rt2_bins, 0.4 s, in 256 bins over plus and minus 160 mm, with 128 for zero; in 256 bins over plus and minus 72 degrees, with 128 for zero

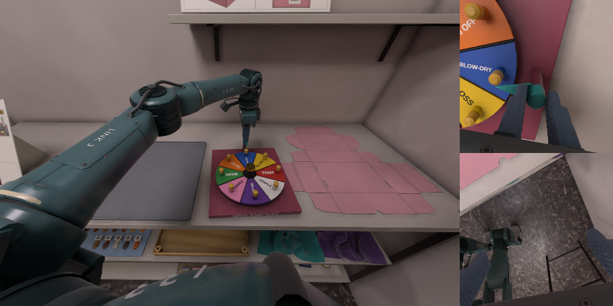R 352 -398 1052, 0 0 -100, 0 -100 0, 110. L 623 103 954, 1 0 -100, 95 30 1, 22. Base. Head 16 40. Camera 111 23 1298, 74 21 -64, 27 -96 0

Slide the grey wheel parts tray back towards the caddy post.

0 128 128 128 128 128 128 0 128 128 128 128 128 128 181 128 128 128 128 128
